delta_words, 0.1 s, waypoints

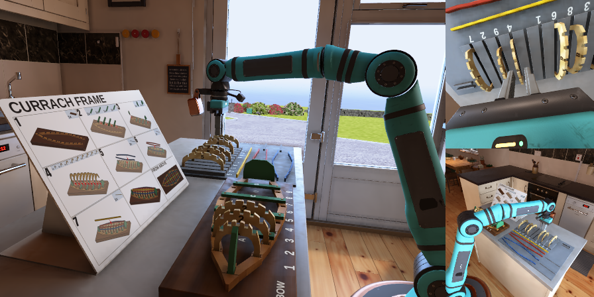R -8 204 1131, 0 100 -1, -21 -1 -98, 21. Camera 309, 1 23 97, 100 -3 0

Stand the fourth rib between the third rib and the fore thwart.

R left 1 down 7 away 7 cw 1
